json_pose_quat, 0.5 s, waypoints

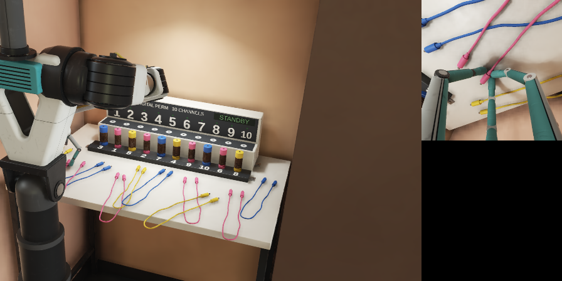R 462 198 10, 26 4 -97, -30 95 -4, 10, tips 0 -18 198, 3 3 197, -10 6 200. Base. Camera -886 -646 864, 88 19 -43, 25 -97 8
{"arm": {"position": [0.462, 0.198, 0.010], "rotation": [0.132, -0.151, 0.980, -0.001], "gripper": 0.010, "thumb": [0.000, -0.018, 0.198], "index": [0.003, 0.003, 0.197], "middle": [-0.010, 0.006, 0.200]}, "base": [0.000, 0.000, 0.000]}

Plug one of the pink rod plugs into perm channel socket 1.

{"arm": {"position": [0.463, 0.197, 0.001], "rotation": [0.130, -0.145, 0.981, 0.002], "gripper": 0.036, "thumb": [0.000, 0.010, 0.187], "index": [-0.027, -0.015, 0.179], "middle": [0.028, -0.016, 0.178]}, "base": [0.000, -0.001, 0.001]}
